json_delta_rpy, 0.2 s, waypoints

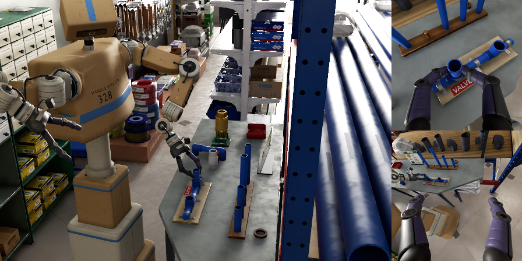R 192 -436 1297, 64 39 -67, 32 -92 -23, 126, tips 0 -74 146, 0 74 147. L 406 63 957, 66 -26 -71, -37 -93 -1, 19, tips 0 15 144, 0 -20 146. Base. Camera 971 -1504 1899, -31 86 -41, 94 33 -1

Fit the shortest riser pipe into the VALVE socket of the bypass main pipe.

{"right": {"position": {"x": 0.7, "y": -0.1, "z": 0.0}, "rotation": {"roll": -0.1, "pitch": 0.0, "yaw": 0.0}}, "left": {"position": {"x": -2.1, "y": 0.5, "z": -3.6}, "rotation": {"roll": 0.2, "pitch": 0.8, "yaw": -0.2}, "grip": 0.04, "thumb": {"thumb_x": 0.0, "thumb_y": -9.0, "thumb_z": -4.5}, "index": {"index_x": 0.0, "index_y": 15.0, "index_z": -6.5}}, "base": {"forward": 0.0, "left": -0.3, "turn_left": 0.0}}
